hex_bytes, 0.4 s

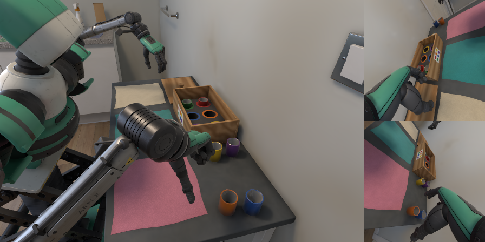R 35 355 315, 37 93 -8, 20 0 98, 96, tips 15 -12 123, 24 105 124, 6 106 125, -10 40 66, -21 39 60. L -116 347 929, 6 99 9, -80 0 59, 54, tips 15 -12 124, 24 -81 125, 6 -81 125, -10 -41 66, -21 -40 59. Base. Camera 1312, 1 56 83, 100 -2 0

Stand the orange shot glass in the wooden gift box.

7A784D8767E58017BA3018038998117FF73E80D8087578008008008008008008008008008008008008006E9800800800800800800800800800800800800800800800800800800
